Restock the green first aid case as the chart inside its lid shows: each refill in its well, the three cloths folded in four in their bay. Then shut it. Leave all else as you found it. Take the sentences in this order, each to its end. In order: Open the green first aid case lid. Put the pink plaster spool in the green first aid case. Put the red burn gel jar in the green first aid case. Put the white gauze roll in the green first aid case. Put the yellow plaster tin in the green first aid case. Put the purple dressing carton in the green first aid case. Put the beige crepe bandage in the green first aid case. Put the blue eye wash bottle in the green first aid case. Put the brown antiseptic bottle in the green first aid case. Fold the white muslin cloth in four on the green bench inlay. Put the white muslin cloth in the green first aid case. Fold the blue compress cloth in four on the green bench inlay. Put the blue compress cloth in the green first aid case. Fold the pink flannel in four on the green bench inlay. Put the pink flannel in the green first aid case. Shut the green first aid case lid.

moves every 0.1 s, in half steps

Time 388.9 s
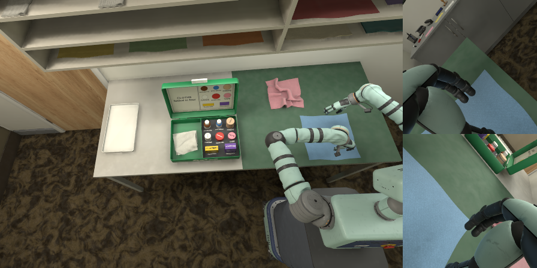C566 R669776398497600500400497496049t512509604i518570605m503570605e731731339 L668776343503600500400503497049t513492605i518430606m503430605e571730339

R497548497 L505548496
R497542497 L500542497
R500538497 L500538497
R500534497 L499536498
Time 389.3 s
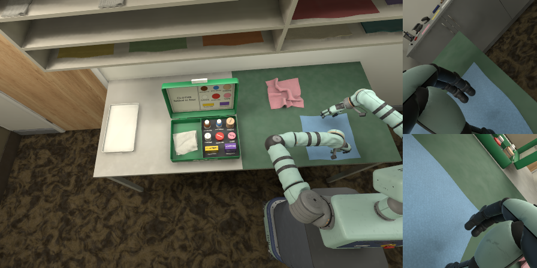C566 R669787398497600500400497497049t512509604i518570605m503570605e729737338 L669787343503600500400503497049t513492605i518430606m503430605e572737337

R499530498 L499530498
R499524498e486508502 L497526497
R499520496 L497522497
R499518496 L500518497
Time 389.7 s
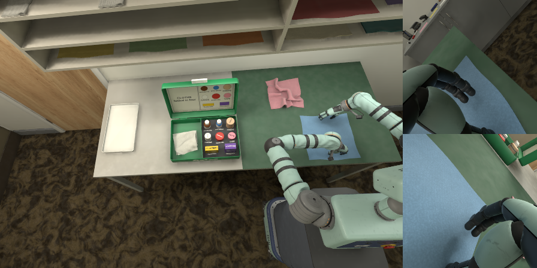C566 R669793398497600500400498497049t512509604i518570605m503570605e727739338 L669793343503600500400503497049t513492605i518430606m503430605e572742336

R500516497 L500514497
R500512497 L499512498
R499506498 L499508498
Rt501499500 L499502498
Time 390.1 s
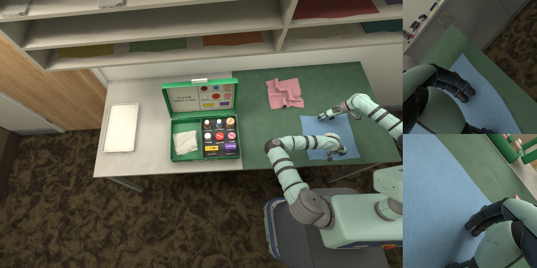C566 R669795398498600500400498497049t512508604i518570605m503570605e726741338 L669795343503600500400503497049t512492605i518430606m503430605e572744335

R500502497 L499502498
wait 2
Rt501506500i500495500m500495500 Lt501495500i500504500m500505500
hold
Ri500495500m500495500 Li500504500m500505500
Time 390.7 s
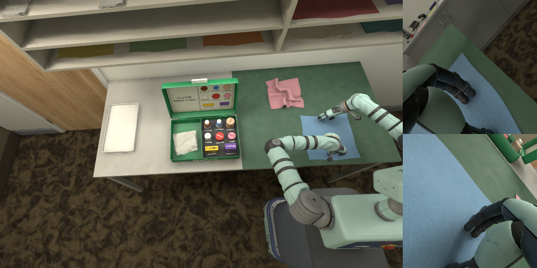C566 R669795398498600500400498497046t512509604i518567605m503568605e726741338 L669795343502600500400502497046t512491604i518432606m503433605e573743335

Ri500495500m500495500 Lt501495500i500505500m500505500
Ri500495500m500495500 L500502500i500505500m500505500
Rm500495500 Li500506500m500505500
Rt501506500i500496500m500495500 Li500507500m500506500
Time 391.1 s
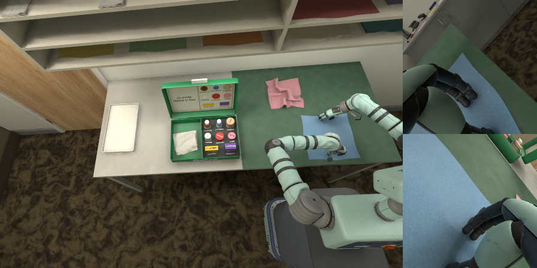C566 R669795398498600501400498497041t512509604i518561605m503563605e726741338 L669795343502600500400502497040t512491604i518437606m503439605e573743336

Rt501501500i500496500m500495500 Lt500494500i500507500m500506500
Ri500496500m500495500 Li500507500m500506500
Ri500496500m500495500 Lt500499500i500508499m500506500
Ri500496500m500494499 Li500505499m500506500
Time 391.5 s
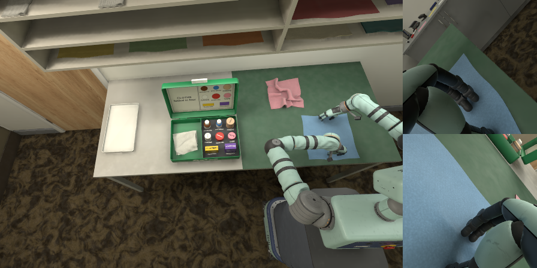C566 R668795398498600501400498496038t512508604i518557605m503561606e726741338 L669795343503600500400503497035t512491605i518442606m503446606e573744335

Ri500496500m500499499 Lm500506500
Ri500496500 Lm500506500
Ri500496500m500501500 Lm500506500
Ri500496500 Lm500507499
